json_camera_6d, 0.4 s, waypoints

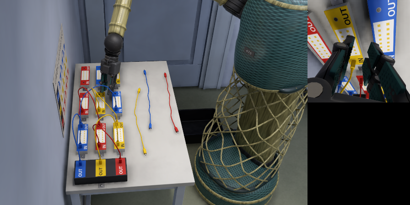R -225 -65 1720, -18 90 41, 92 30 -26, 26. Camera 1219, 4 -73 -68
{"arm": {"position": [-0.225, -0.065, 1.720], "rotation": [0.357, -0.324, 0.876, 0.916, 0.304, -0.261], "gripper": 0.026}}

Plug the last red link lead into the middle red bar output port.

{"arm": {"position": [-0.084, -0.103, 1.768], "rotation": [0.329, -0.481, 0.813, 0.938, 0.269, -0.220], "gripper": 0.026}}
